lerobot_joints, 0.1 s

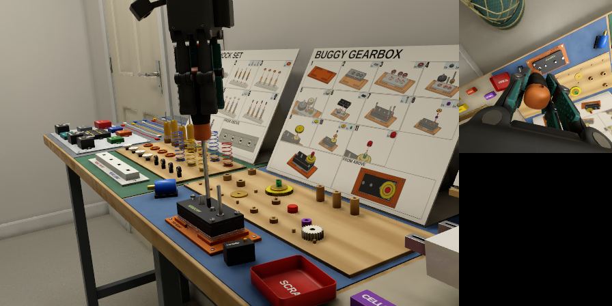R joints 105 42 77 113 -81 -83 131, 675 -105 214, 0 0 -100, 88 48 1, 30. Torso joints 708. Camera 213 -557 291, 73 64 -24, 65 -76 -6
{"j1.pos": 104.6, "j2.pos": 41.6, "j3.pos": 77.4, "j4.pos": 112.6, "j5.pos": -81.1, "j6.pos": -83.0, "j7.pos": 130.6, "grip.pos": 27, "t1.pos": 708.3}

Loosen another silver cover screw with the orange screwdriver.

{"j1.pos": 105.1, "j2.pos": 42.2, "j3.pos": 76.3, "j4.pos": 113.1, "j5.pos": -81.3, "j6.pos": -82.3, "j7.pos": 151.2, "grip.pos": 19, "t1.pos": 708.2}
